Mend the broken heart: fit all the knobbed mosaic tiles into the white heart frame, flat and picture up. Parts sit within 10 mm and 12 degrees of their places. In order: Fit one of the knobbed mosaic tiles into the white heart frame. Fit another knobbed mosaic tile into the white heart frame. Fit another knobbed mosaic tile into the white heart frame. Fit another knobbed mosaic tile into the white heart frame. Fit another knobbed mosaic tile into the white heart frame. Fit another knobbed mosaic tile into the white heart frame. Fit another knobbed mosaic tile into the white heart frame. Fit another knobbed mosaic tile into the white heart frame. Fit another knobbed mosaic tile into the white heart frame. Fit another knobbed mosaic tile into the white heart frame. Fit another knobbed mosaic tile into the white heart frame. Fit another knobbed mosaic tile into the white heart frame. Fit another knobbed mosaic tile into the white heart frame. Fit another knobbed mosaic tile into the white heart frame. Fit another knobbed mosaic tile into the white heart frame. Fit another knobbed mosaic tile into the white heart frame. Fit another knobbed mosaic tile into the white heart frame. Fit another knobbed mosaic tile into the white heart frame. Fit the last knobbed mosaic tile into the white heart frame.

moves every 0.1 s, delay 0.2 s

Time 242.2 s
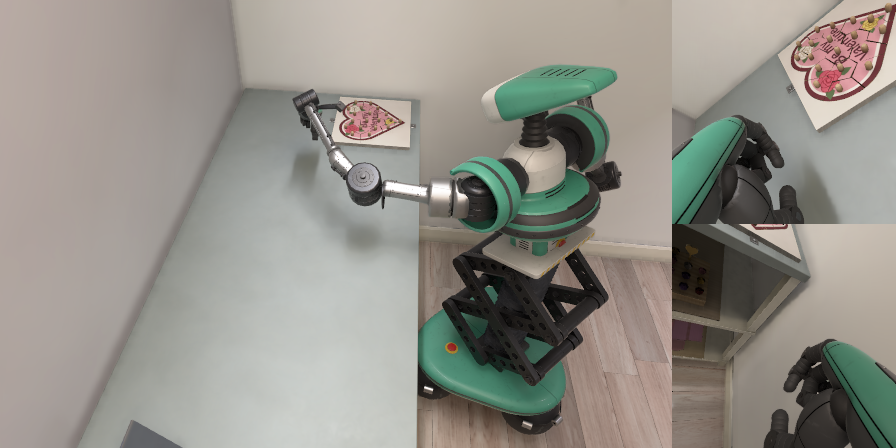C545 R667767646500600500420500560010t518529607i518565608m506543574r490540566l479539559e717781587 L478757613500600500492500400010t518471606i518435608m507456574r491460566l479461560e513730518

hold
hold
hold
hold
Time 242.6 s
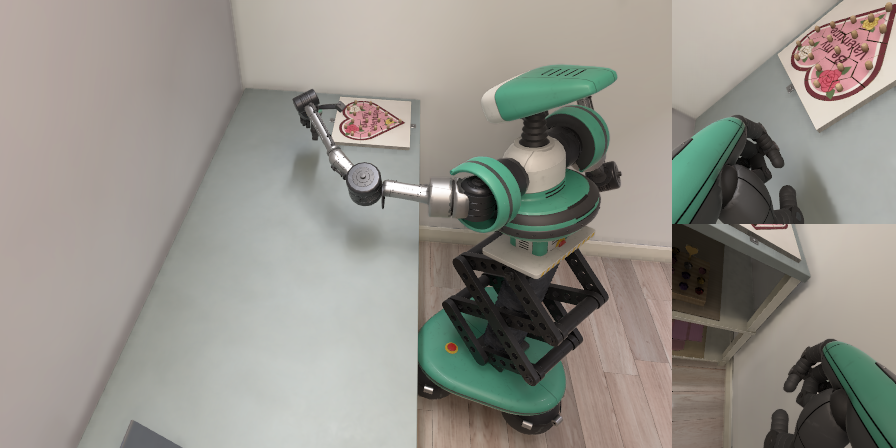C545 R667767646500600500420500560010t518529607i518565608m506543574r490540566l479539559e717781587 L478757613500600500492500400010t518471606i518435608m507456574r491460566l479461560e513730518

hold
hold
hold
hold
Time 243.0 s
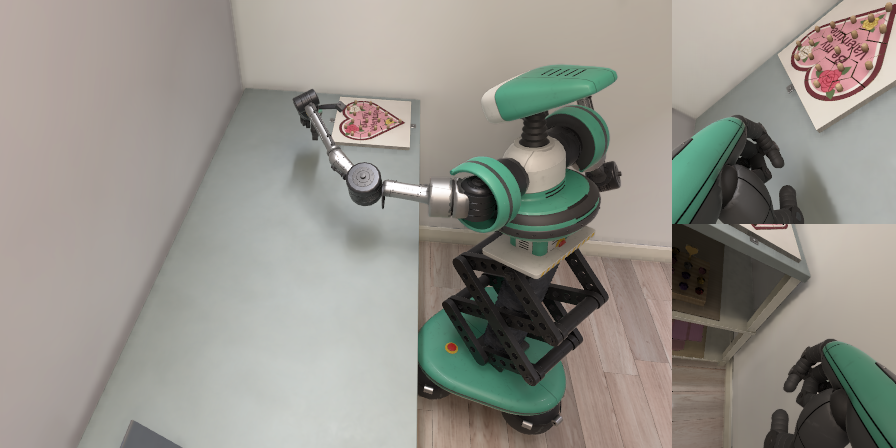C545 R667767646500600500420500560010t518529607i518565608m506543574r490540566l479539559e717781587 L478757613500600500492500400010t518471606i518435608m507456574r491460566l479461560e513730519

done
